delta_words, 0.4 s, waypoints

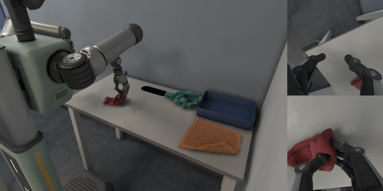R -145 659 1114, 17 98 -5, 93 -18 -32, 8, tips 0 -18 145, 23 0 147, 0 8 146, -23 2 146. L -504 592 1244, 0 100 0, 88 0 47, 42, tips 0 31 145, 23 -103 129, 0 -29 147, -23 -103 129. Base. Camera 726, -1 52 85, 100 1 0

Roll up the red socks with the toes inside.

R right 1 tipaway 0 close 8t500519492i500489495m500489495r500493496 L right 1 tipaway 0 open 1t500500500i500500500m500500500r500500500 B500500500
